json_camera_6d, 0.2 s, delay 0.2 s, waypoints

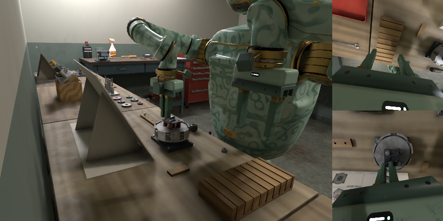R -1 13 730, -2 95 30, 70 22 -68, 9. L 186 30 451, -3 95 31, -52 -28 81, 60. Base. Camera 342, 2 -95 -31
{"right": {"position": [-0.001, 0.013, 0.730], "rotation": [0.712, -0.196, 0.675, 0.702, 0.224, -0.676], "gripper": 0.009}, "left": {"position": [0.186, 0.030, 0.451], "rotation": [-0.855, 0.133, -0.501, -0.517, -0.281, 0.808], "gripper": 0.060}, "base": [0.000, 0.000, 0.000]}

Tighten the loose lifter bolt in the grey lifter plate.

{"right": {"position": [-0.001, 0.013, 0.730], "rotation": [0.982, 0.070, -0.175, -0.188, 0.290, -0.938], "gripper": 0.000}, "left": {"position": [0.185, 0.030, 0.452], "rotation": [-0.850, 0.132, -0.509, -0.525, -0.281, 0.803], "gripper": 0.060}, "base": [-0.001, 0.000, 0.000]}
